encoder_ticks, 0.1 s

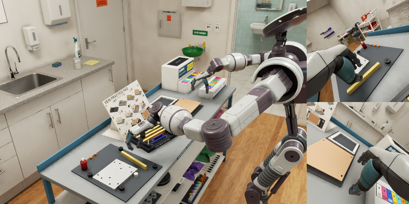R joints 68 65 -64 123 -138 71 -120, 631 -272 132, 0 0 -100, 100 -1 0, 100, tips 22 -2 153, 30 119 155, 6 119 154. L joints 62 71 -61 104 25 -86 98, 671 593 108, 11 19 -98, -47 -86 -22, 25, tips 21 -35 153, 34 -81 155, 9 -81 154. Torso joints 531. Base. Camera -117 1633 1023, 48 -76 -44, -85 -52 -3
2819,2782,1324,3443,474,2857,679,100,22,-2,153,30,119,155,6,119,154,2756,2859,1357,3234,2330,1071,3163,25,21,-35,153,34,-81,155,9,-81,154,531,0,0,2048

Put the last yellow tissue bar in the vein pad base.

2819,2783,1324,3443,474,2856,679,100,22,-2,153,30,119,155,6,118,154,2754,2816,1357,3179,2321,998,3222,25,21,-35,153,34,-80,155,9,-81,154,531,0,0,2048
